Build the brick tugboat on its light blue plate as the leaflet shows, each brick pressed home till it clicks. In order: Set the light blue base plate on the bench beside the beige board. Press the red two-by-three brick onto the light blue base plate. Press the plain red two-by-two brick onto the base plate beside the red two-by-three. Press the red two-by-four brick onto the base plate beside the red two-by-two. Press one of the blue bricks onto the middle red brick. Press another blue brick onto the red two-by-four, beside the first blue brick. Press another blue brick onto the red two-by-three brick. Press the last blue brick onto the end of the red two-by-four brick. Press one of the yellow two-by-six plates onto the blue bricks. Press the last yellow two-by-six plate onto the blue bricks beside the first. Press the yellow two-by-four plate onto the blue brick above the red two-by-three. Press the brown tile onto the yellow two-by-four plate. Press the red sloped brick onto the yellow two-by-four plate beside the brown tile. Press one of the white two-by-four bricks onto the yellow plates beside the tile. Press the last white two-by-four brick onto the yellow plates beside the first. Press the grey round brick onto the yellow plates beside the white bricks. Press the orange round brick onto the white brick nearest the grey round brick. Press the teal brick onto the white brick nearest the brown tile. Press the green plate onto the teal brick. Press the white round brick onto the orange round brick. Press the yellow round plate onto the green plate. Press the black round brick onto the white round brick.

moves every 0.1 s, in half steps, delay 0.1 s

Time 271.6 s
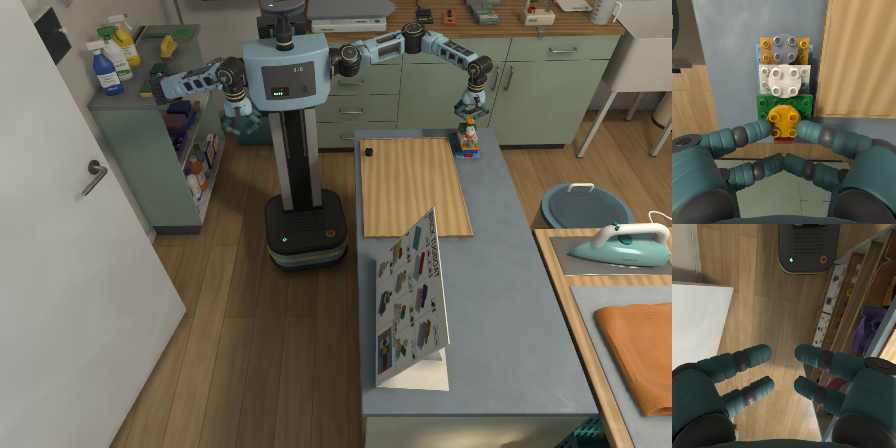C549 R414723553500600500599500517019t519482609i519517609m481517609r481483609e349698581 L621765624500600499400500499020t519518609i519482608m481494607r481506607e566707679

L496514501509500501500
L496522501511500500500
L496524501
L497518499
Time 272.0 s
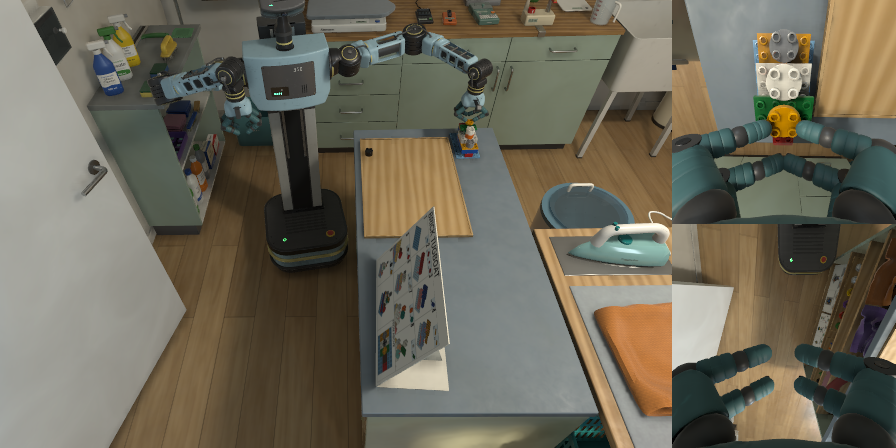C549 R414723553500600500599500517019t519482609i519517609m481517609r481483609e349698581 L621768624500600504400500499020t519518609i519482608m481494607r481506607e567708677

L497510497
L497506497
L497508499
L498512501
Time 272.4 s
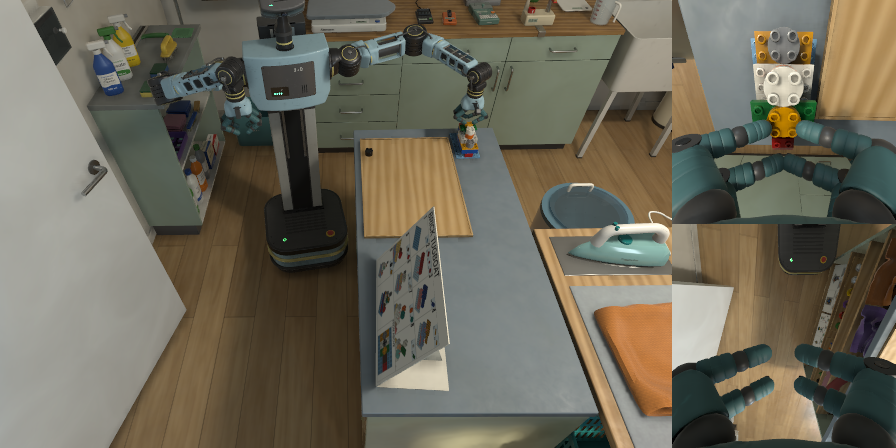C549 R414723553500600500599500517019t519482609i519517609m481517609r481483609e349698581 L620770624500600505400500499020t519518609i519482608m481494607r481506607e567708676

L498514501
L498518501
L498522501
L498522501
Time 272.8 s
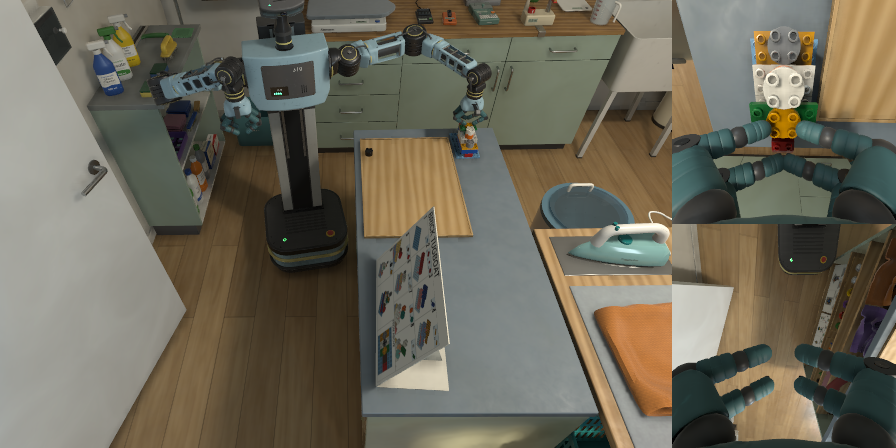C549 R414723553500600500599500517019t519482609i519517609m481517609r481483609e349698580 L620772624501600504400501499020t519518608i519481608m481494607r481506607e567709676

L498516501
L498510501
L500504500
L501500502
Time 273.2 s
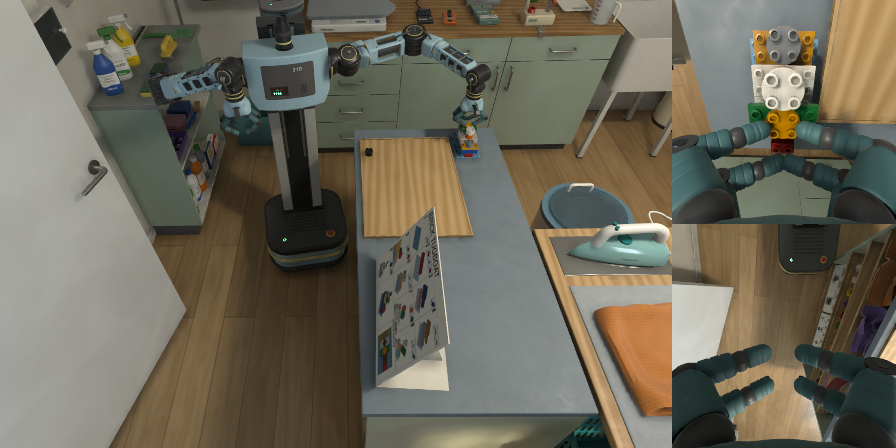C549 R414724553500600500599500517019t519482609i519517609m481517609r481483609e349698580 L620772624501600503400501499020t519517607i519481607m481494607r481506607e567708676

L501498502
L498498501
L498498501
hold
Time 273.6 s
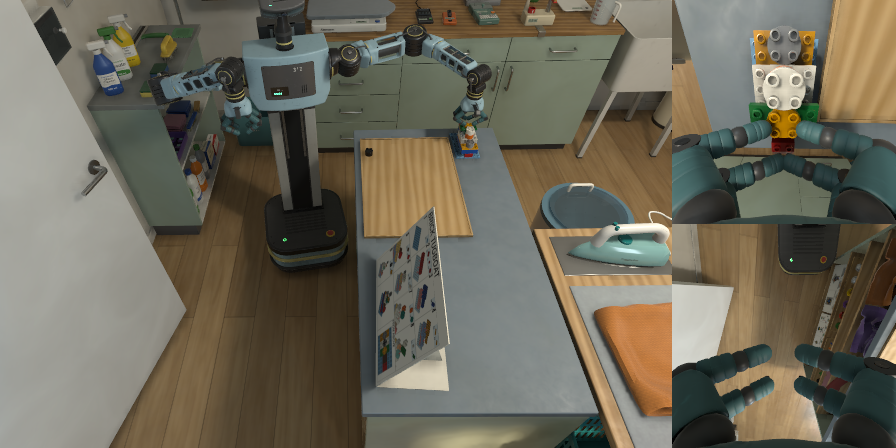C549 R414723553500600500599500517019t519482609i519517609m481517609r481483609e349698580 L620771624500600504400500499020t519518608i519482608m481494607r481506607e567708676

hold
Lt500498499i500503499m500502499r500498499
Lt500500499i500500499m500499500r500499500
Lt500502500i500498500m500498500r500502500
Lt500505500i500495500m500496500r500504500
Lt500507501i500493502m500487500r500514500
Lt500504501i500493503m500485501r500515501
Li500498501r500513501
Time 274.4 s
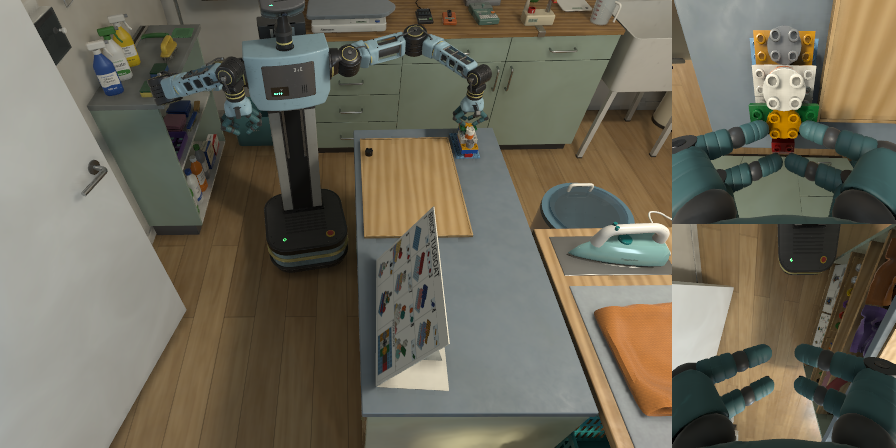C549 R414723553500600500599500517019t519482609i519517609m481517609r481483609e349698581 L620772624500600504400500499028t519522608i519478608m481489608r481510608e567708676

Li500498501
L498490501
L496472501498502501500
L476458492498512501500m500499500
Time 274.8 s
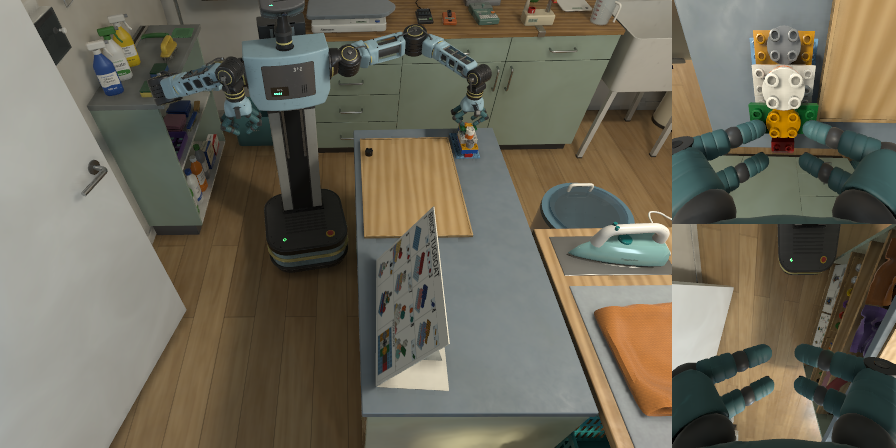C549 R414723553500600500599500517019t519482609i519517609m481517609r481483609e349698581 L620771624500600504400500499032t519524609i519476609m481477609r481523609e567708676

L445452479498528501500i500501500
L411466464500546500500e489490526
L382488449498560501500e489492526
L364510441499570503500e492496518
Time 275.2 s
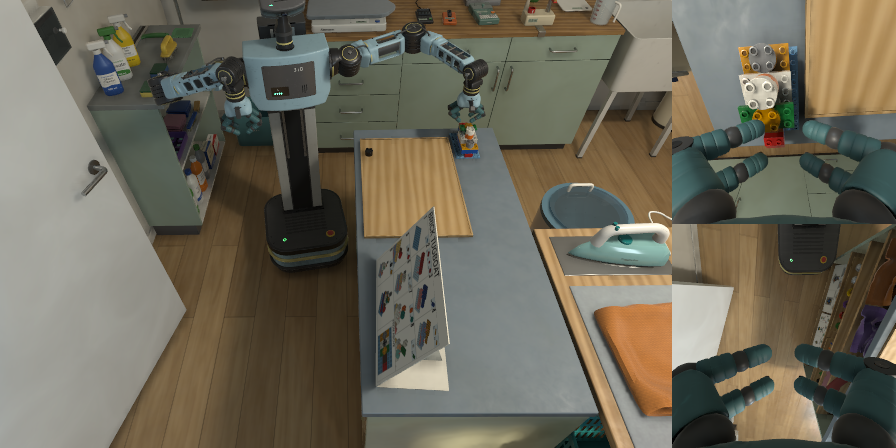C549 R414723553500600500599500517019t519482609i519517609m481517609r481483609e349698581 L612765620501600504401501516031t519524609i519476609m481477609r481523609e565706680

L355522436499576503500e497504510
L350526434499578503500
L348528430497578503500
L346528429498578505500
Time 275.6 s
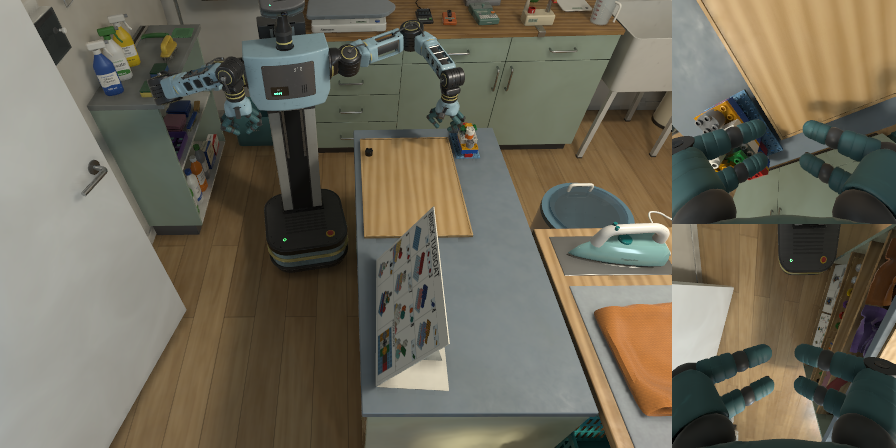C549 R414723553500600500599500517019t519482609i519517609m481517609r481483609e349698580 L589768609503600503416501554031t519524609i519476609m481477609r481523609e565707681

L343528428498578505500
L343528428500578504500
L343528428500578504500
L343528426500578504500
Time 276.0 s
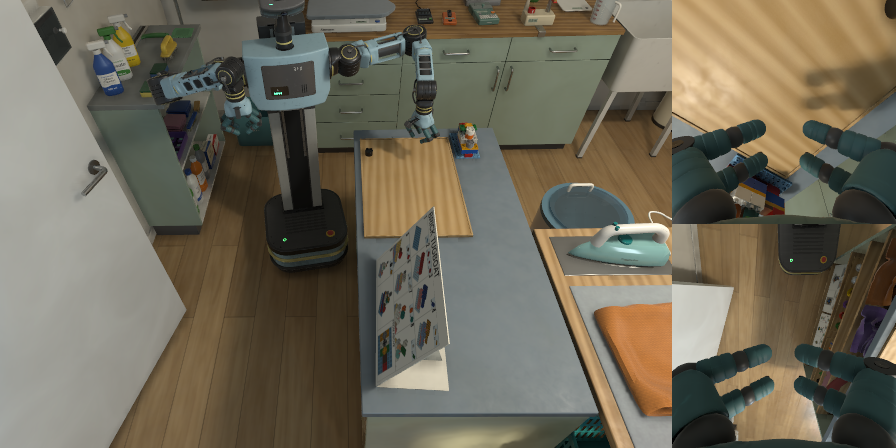C549 R414723553500600500599500517019t519482609i519517609m481517609r481483609e349698581 L565773598502600502446500584031t519524609i519476609m481477609r481523609e569711671

L341528427498578505500
L347528431497574503500
L360530436497568503500
L388530449499554503500
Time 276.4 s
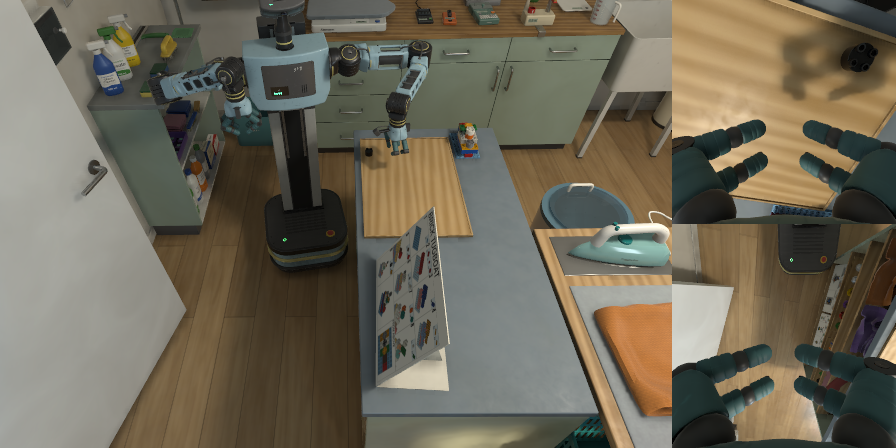C549 R414723553500600500599500517019t519482609i519517609m481517609r481483609e349698581 L540778586501600501486499599031t519524609i519476609m481476609r481523609e571720653

L421532466499538503500
L454528481499522503500
L476518492
hold
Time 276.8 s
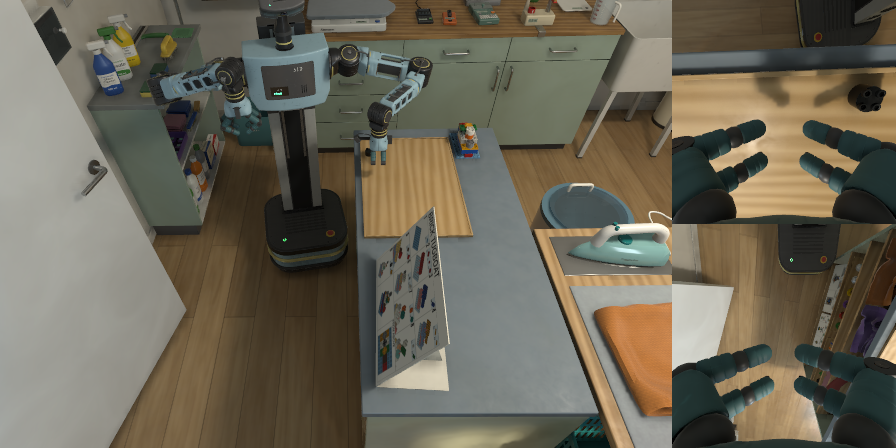C549 R414723553500600500599500517019t519482609i519517609m481517609r481483609e349698581 L528782580500600501507499600031t519524609i519476609m481476609r481523609e569726644

L496502501
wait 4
L501500502
hold
hold
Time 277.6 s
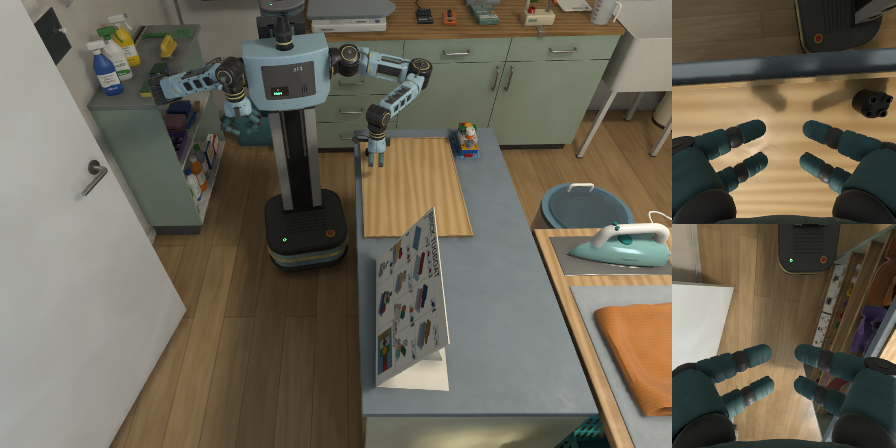C549 R414723553500600500599500517019t519482609i519517609m481517609r481483609e349698581 L527783580500600500508500600031t519524609i519476609m481476609r481523609e569726644

B496501500
B484503500
B468505500
B456506500
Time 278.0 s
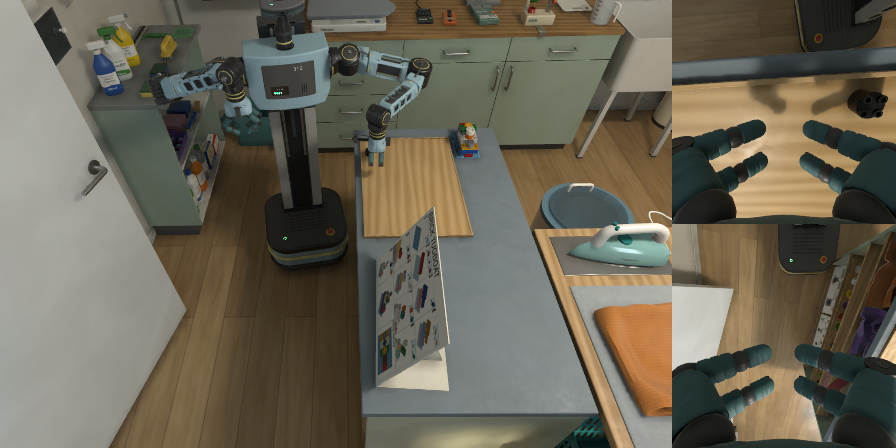C549 R414724558500600501599500517019t519482609i519517609m481517609r481483609e349698588 L527784586500600501508499600031t519524609i519476609m481476609r481523609e569726652

B452507500
B457507500
B468505500
B485502500
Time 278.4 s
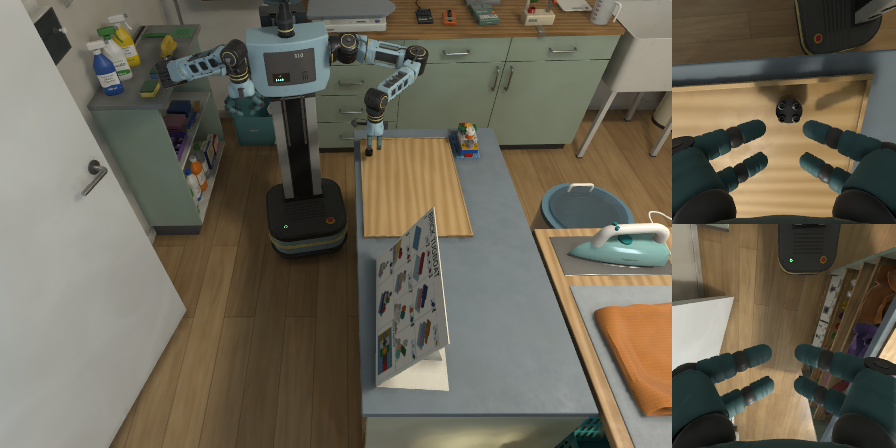C549 R414723581500600500599500517019t519482609i519517609m481517609r481483609e349698606 L527783607500600499508501600031t519524609i519476609m481476609r481523609e569726670

hold
L499502492
hold
hold
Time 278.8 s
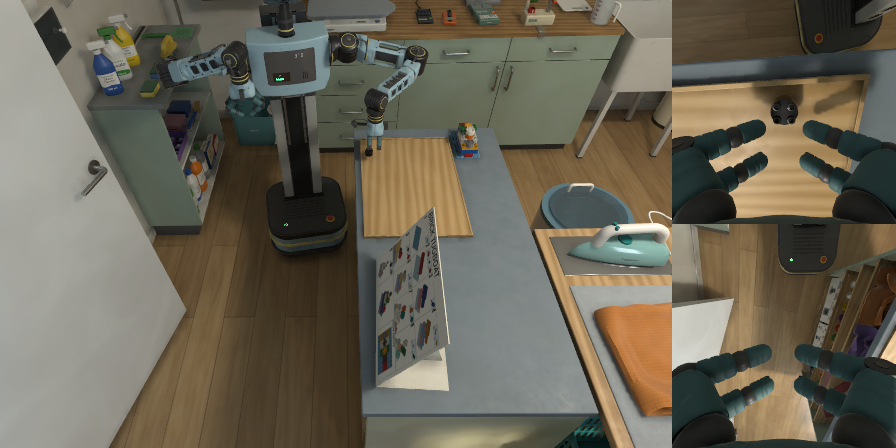C549 R414724578500600501599500517019t519482609i519517609m481517609r481483609e349698607 L527784605500600501508499600031t519524609i519476609m481476609r481523609e569726670

hold
hold
hold
hold
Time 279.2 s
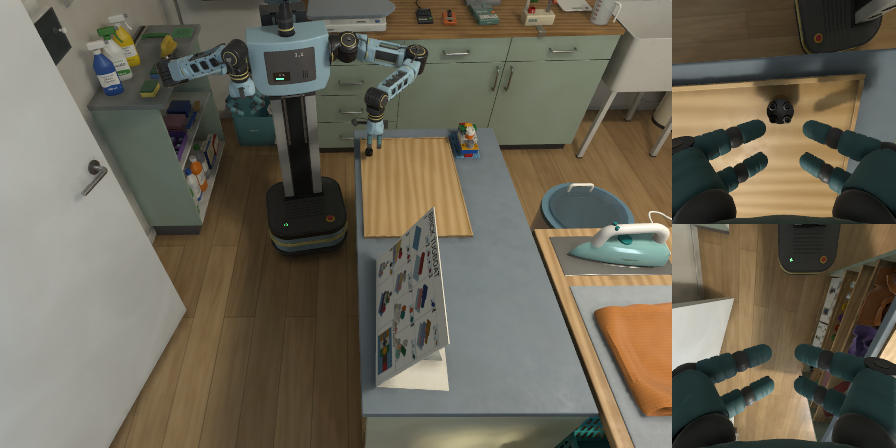C549 R414723579500600500599500517019t519482609i519517609m481517609r481483609e348698607 L527783607500600500508500600031t519524609i519476609m481476609r481523609e569726671

hold
hold
L497514503
L497530503
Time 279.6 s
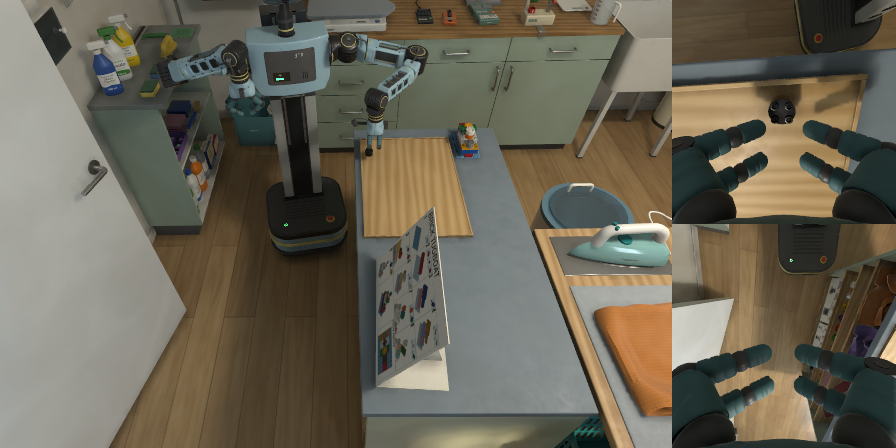C549 R413723579500600500599500517019t519482609i519517609m481517609r481483609e348698607 L527784607500600500508500600031t519524609i519476609m481476609r481523609e569726671

L498540501
L499538503500498500500
L499526503
hold
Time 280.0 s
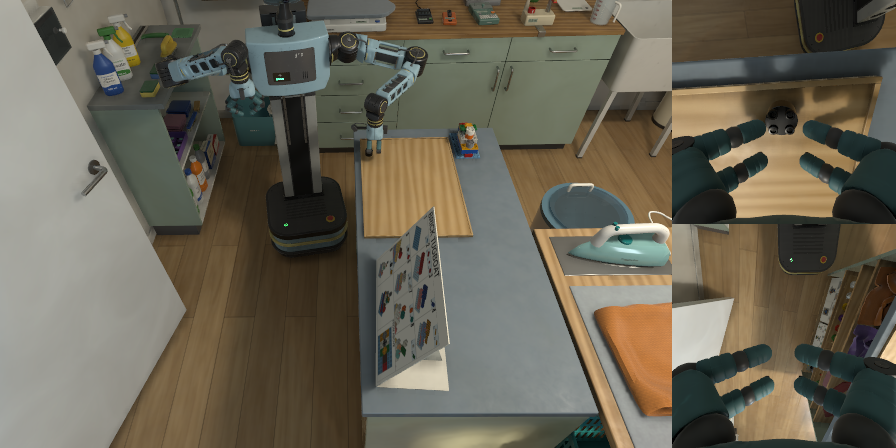C549 R414723579500600500599500517019t519482609i519517609m481517609r481483609e348698607 L527789607500600500507500600031t519524609i519476609m481476609r481523609e568728670

hold
hold
hold
Lt500495500i500505500m500505500r500495500
hold
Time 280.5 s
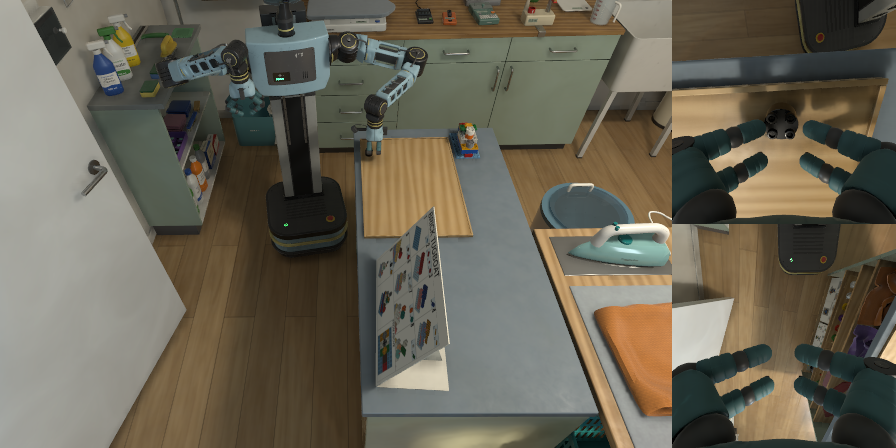C549 R413723579500600500599500517019t519482609i519517609m481517609r481483609e348698607 L526790607500600500507500600030t519523609i519477609m481477609r481523609e568728670

Lt500495500i500505500m500505500r500495500
Lt500495500i500505500m500505500r500495500
Lt500501500i500499500m500505500r500495500
Li500499500m500505500r500495500
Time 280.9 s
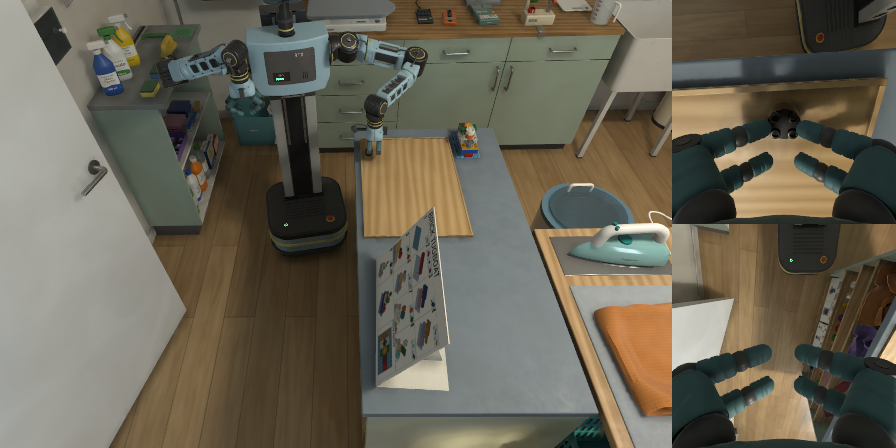C549 R413723579500600500599500517019t519482609i519517609m481517609r481483609e348698607 L526790607500600500507500600020t519518609i519482609m481483609r481517609e568728670

Lm500505500r500495500
Lm500505500r500495500
Lm500505500r500495500
L499500503m500505500r500495500
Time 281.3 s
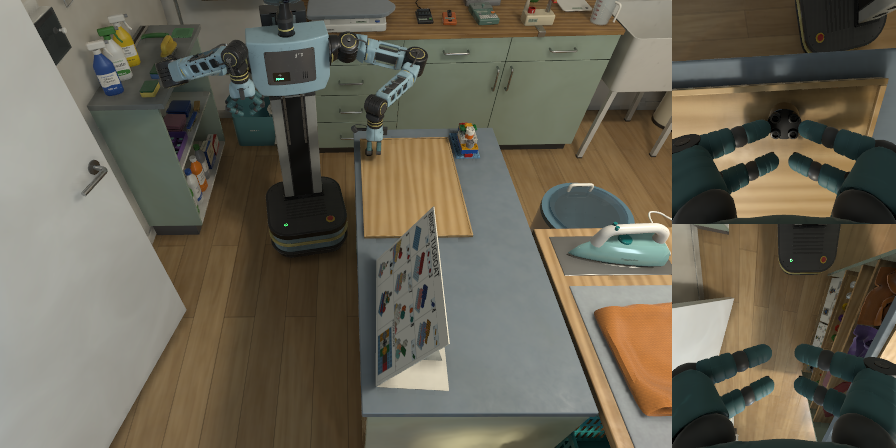C549 R414723579500600500599500517019t519482609i519517609m481517609r481483609e348698607 L526790607500600500507500600023t519520609i519481609m481489609r481511609e568728670

Lm500505500r500495500
Lm500505500r500495500
Lt500499500i500501500m500501500r500499500
Lt500497499i500504498m500502498r500498498
Lt500495498i500507497m500504496r500496496
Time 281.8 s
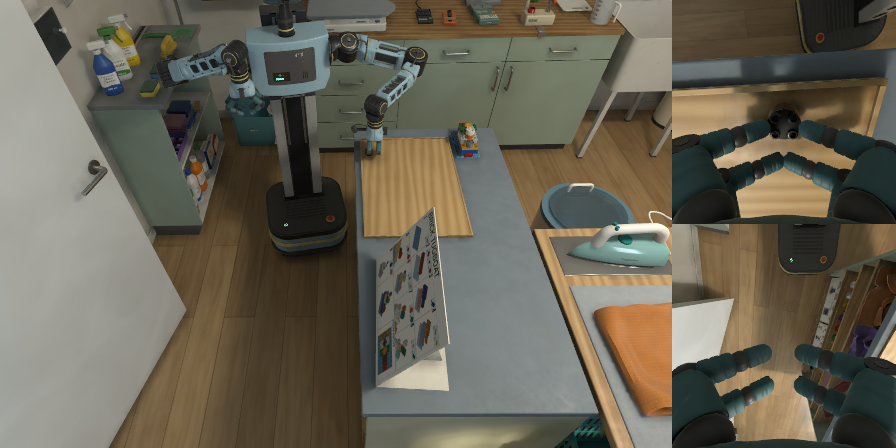C549 R413723579500600500599500517019t519482609i519517609m481517609r481483609e348698607 L526790607500600500507500600021t519519608i519482608m481493609r481507609e568728671

Lm500505496r500495496
L501496502i500506497m500505496r500495496
L505480502499498498500t500496498i500507497
L517460504499492498500m500505497r500495497
L550444508499476498500
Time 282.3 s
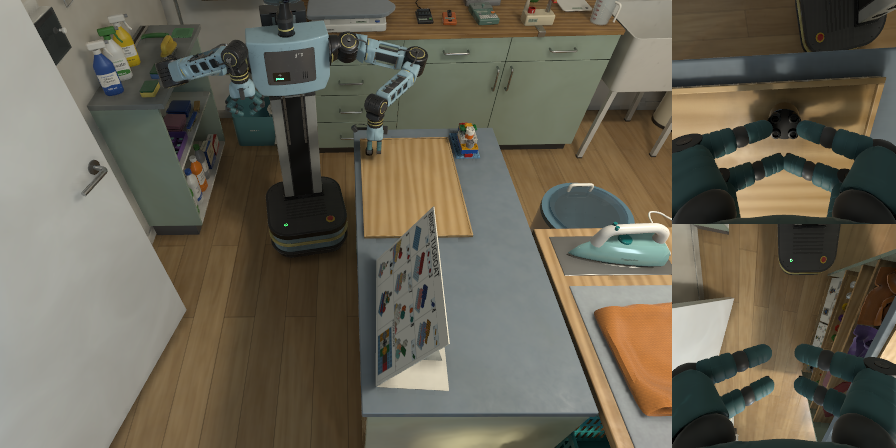C549 R414723579500600500599500517019t519482609i519517609m481517609r481483609e348698607 L527788607500600500506500600020t519518608i519482609m481494608r481506608e569727671

L587438514498458501500
L625440518498438501500
L652444522500426500500
L666448524500418500500
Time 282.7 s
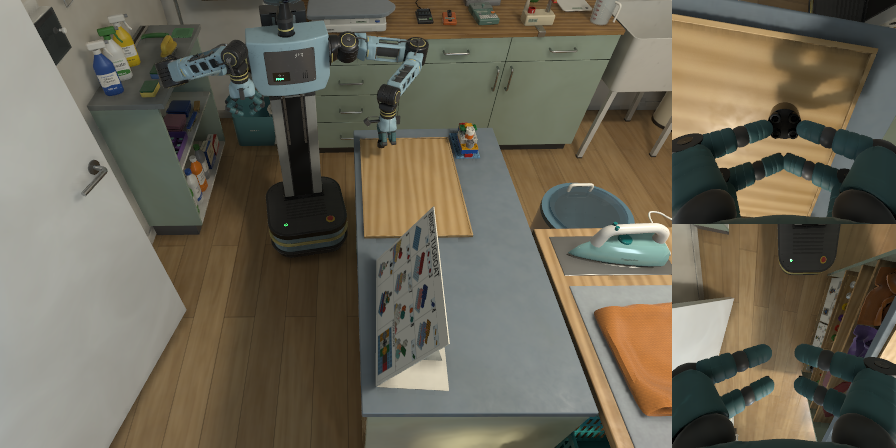C549 R413723579500600500599500517019t519482609i519517609m481517609r481483609e348698607 L545779609500600499476501597020t519518608i519482609m481494608r481506608e570720681

L669450522500416500500
L669452522499414498500
L668452523499414498500
L667452521499414498500
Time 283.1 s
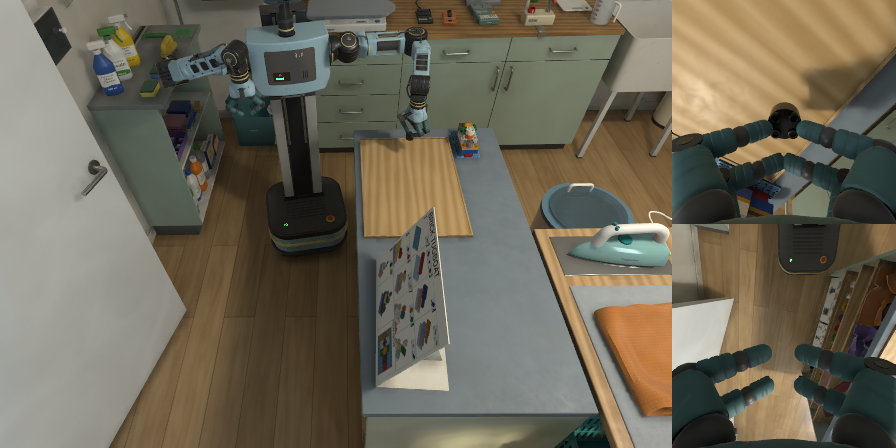C549 R414723579500600500599500517019t519482609i519517609m481517609r481483609e348698607 L569772611499600499439500580020t519518608i519482609m481494608r481506608e570715688

L665452522501414497500
L664452518501414497500
L661452517501416497500
L651458514501420497500
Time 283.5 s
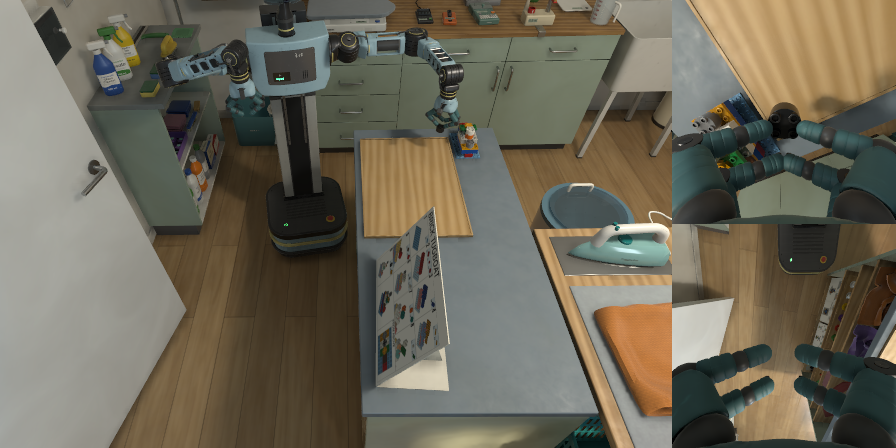C549 R414723579500600500599500517019t519482609i519517609m481517609r481483609e348698607 L596764614499600499409500542020t519518608i519482609m481494608r481506608e570715687

L634468513501428497500
L599490511501446497500
L563506508501464497500
L532512505501480497500
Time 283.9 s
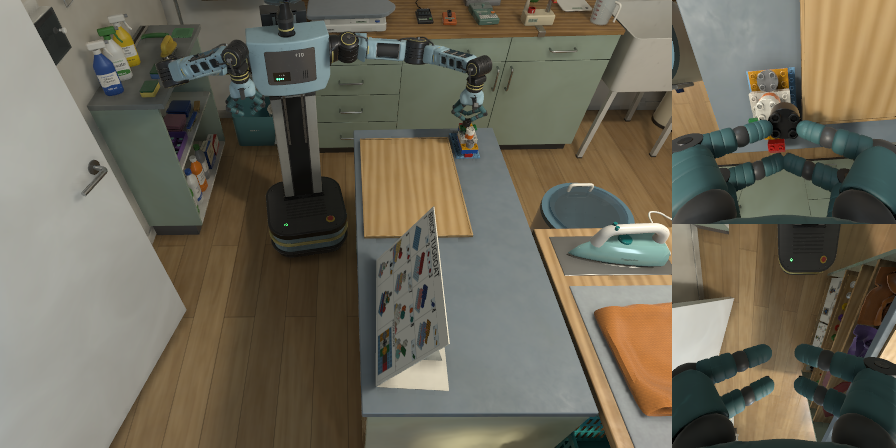C549 R414723579500600500599500517019t519482609i519517609m481517609r481483609e348698607 L618760615499600499400499504020t519518608i519482609m481494608r481506608e570719673

hold
hold
hold
L498498501501500497500
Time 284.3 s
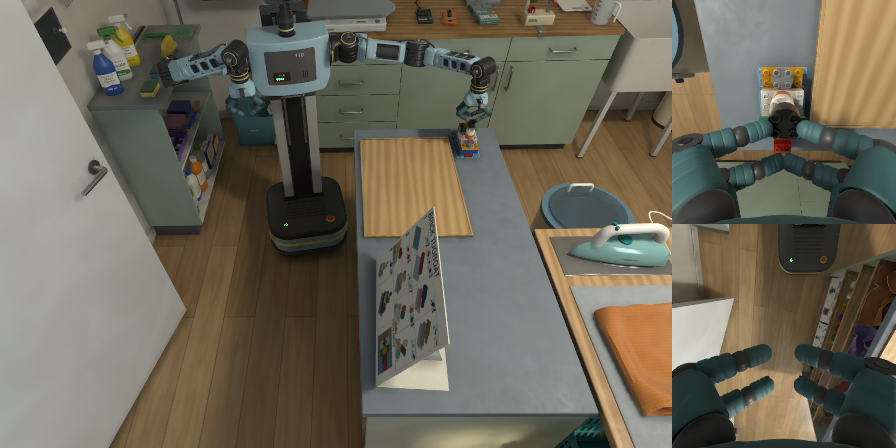C549 R414723579500600500599500517019t519482609i519517609m481517609r481483609e348698607 L620761616499600499400499500020t519518608i519482609m481494608r481506608e569720672

hold
hold
L498506501500498494500
L500514500499498492500
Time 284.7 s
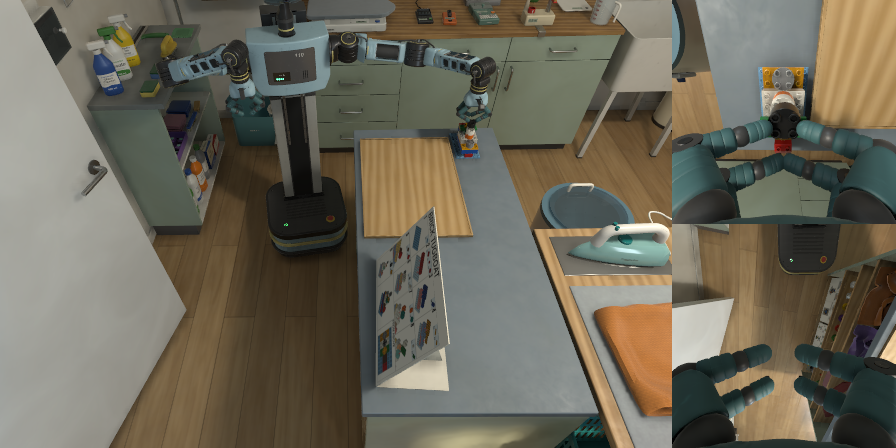C549 R414723579500600500599500517019t519482609i519517609m481517609r481483609e348698607 L620761615501600500400501500020t519518608i519482609m481494608r481506608e569720672

L500516500497498493500
L499514503
L499514503
L497516503
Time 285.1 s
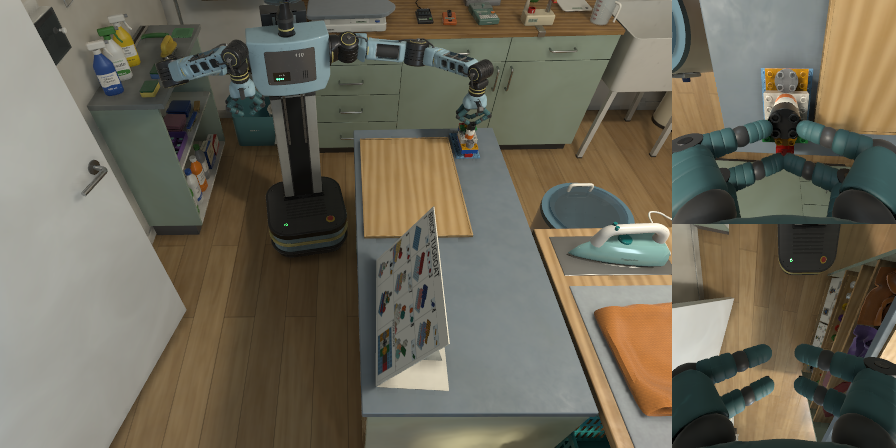C549 R414723579500600500599500517019t519482609i519517609m481517609r481483609e348698607 L621764615504600499400504499020t519518608i519482609m481494608r481506608e570720674

L496518501t500496499i500507495
L498522501
hold
hold
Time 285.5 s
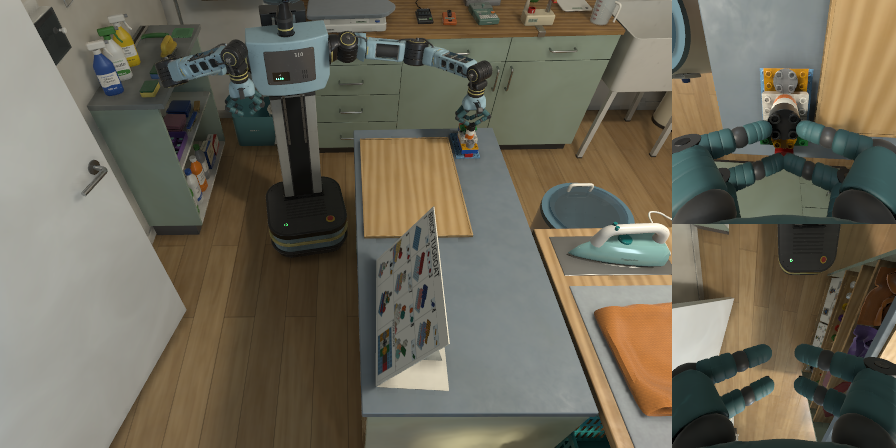C549 R413723580500600500599500517019t519482609i519517609m481517609r481483609e348698607 L621765615504600498400504499020t519518608i519482607m481494608r481506608e570720675

L500512500
L500506500
L500502500
L500498500
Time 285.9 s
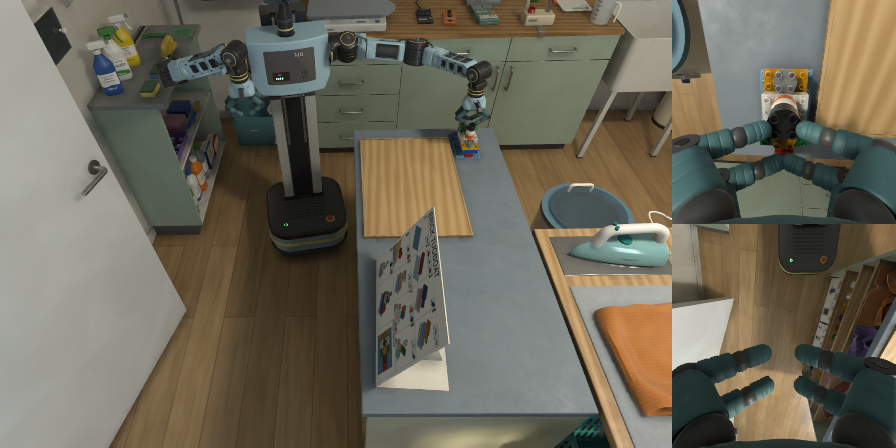C549 R413724579500600500599500517019t519482609i519517609m481517609r481483609e349698607 L621765615504600498400504499020t519518608i519482608m481494608r481506608e570720675

hold
hold
hold
L499504503501500504500
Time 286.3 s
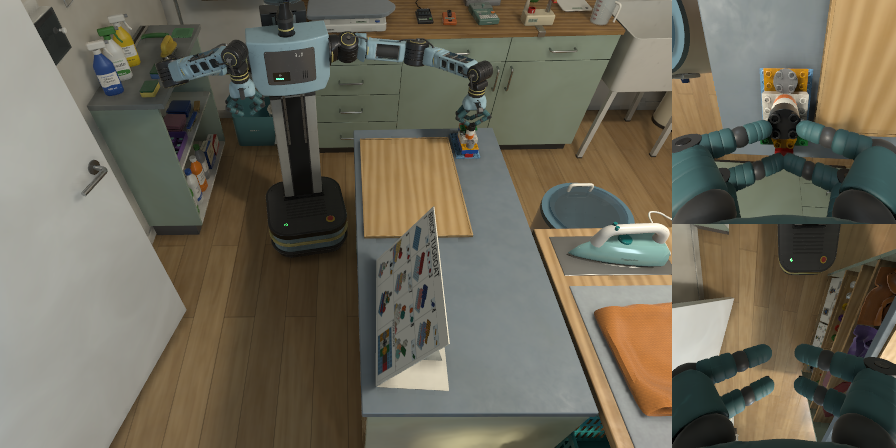C549 R414723579500600500599500517019t519482609i519517609m481517609r481483609e348698607 L621765615504600498400504499020t519518608i519482608m481494608r481506608e570720674

L499510503500500506500
L499518503
L499524503
L499524503
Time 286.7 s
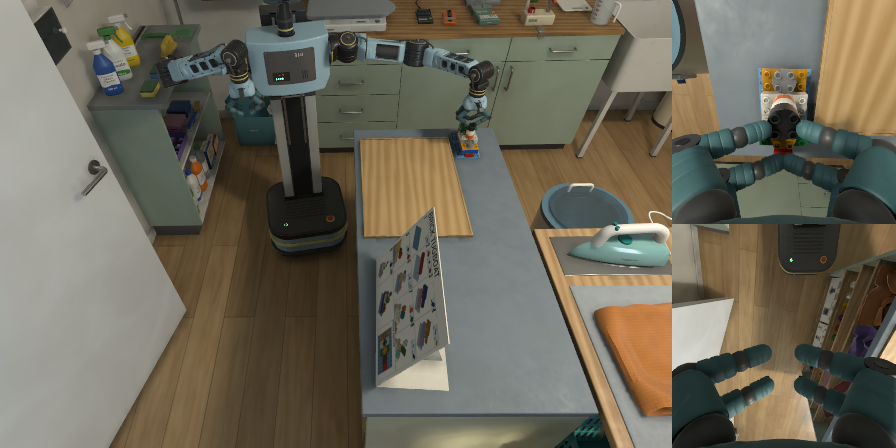C549 R413723580500600500599500517019t519482609i519517609m481517609r481483609e348698607 L621765615501600497400501499020t519517607i519481607m481494608r481506608e570721673

hold
L501514502
L501508502
L501502502
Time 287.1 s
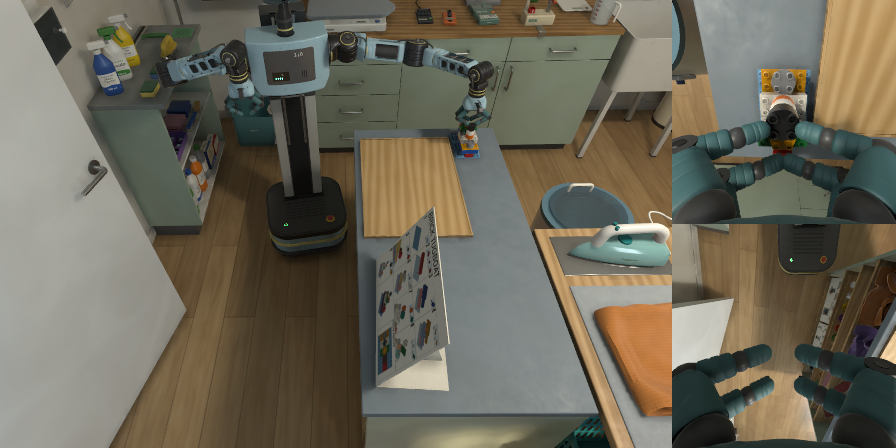C549 R413724579500600500599500517019t519482609i519517609m481517609r481483609e348698607 L620766615501600497400501499020t519517607i519481607m481494608r481506608e570721673

L501498502
hold
hold
hold
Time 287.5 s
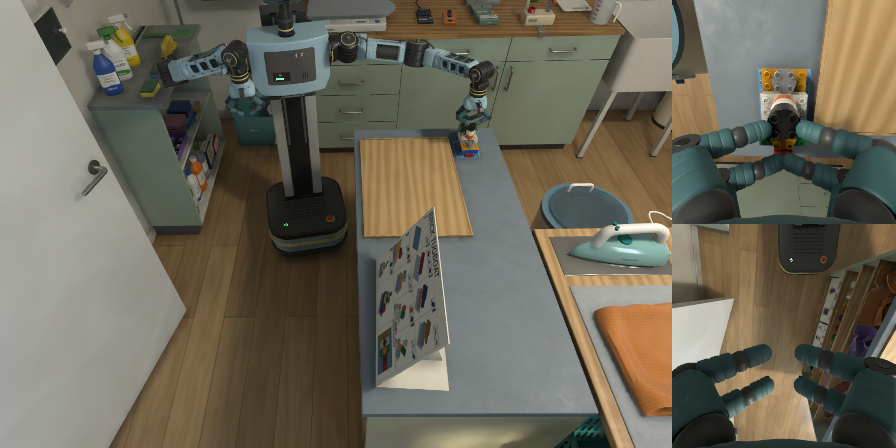C549 R414723579500600500599500517019t519482609i519517609m481517609r481483609e349698607 L621765615501600498400501499020t519518608i519482608m481494608r481506608e570721673

L499498503500500500500
hold
Lt500496498i500507497
hold
Lt500496498i500506497m500504497r500496497
Lt500498499i500502499m500502499r500498499
Lt500501500i500499500m500499500r500501500
Lt500503500i500497500m500496500r500504500
Lt500505500i500495500m500495500r500505500
Lt500510504i500492503m500483501r500517501
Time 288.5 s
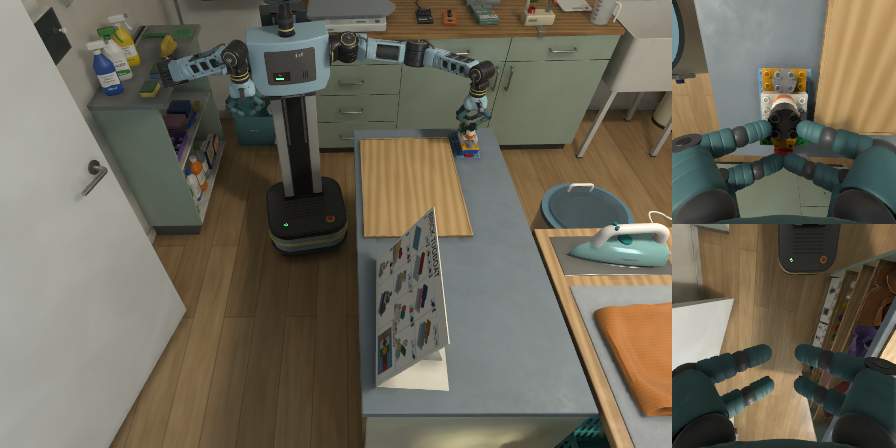C549 R414723579500600500599500517019t519482609i519517609m481517609r481483609e348698607 L621765615501600498400501499023t519520609i519481609m481492608r481508608e570720673

Lt500507503i500495501m500484501r500516501
L496498501t500502501
Lt500499498r500507500
hold
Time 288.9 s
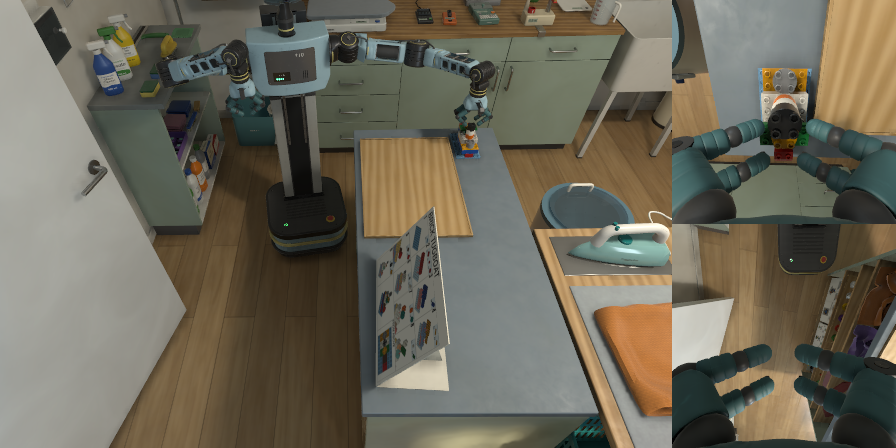C549 R414723579500600500599500517019t519482609i519517609m481517609r481483609e348698607 L621765615501600498400501499036t519527611i519475610m481477609r481522609e570720673

hold
L496482501
L496458501501500502500
L486424501
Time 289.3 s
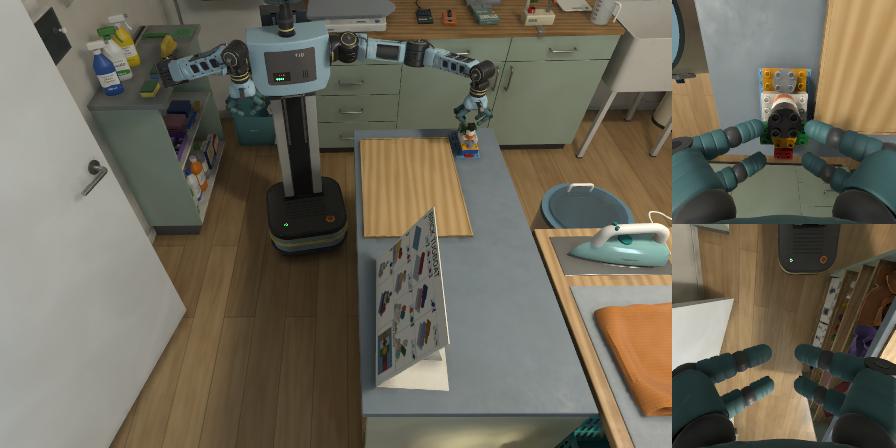C549 R414723579500600500599500517019t519482609i519517609m481517609r481483609e348698607 L621763615501600498400501499034t519525609i519475610m481475609r481525609e570720673

L468394500
L440390500
L411400502
L407426504
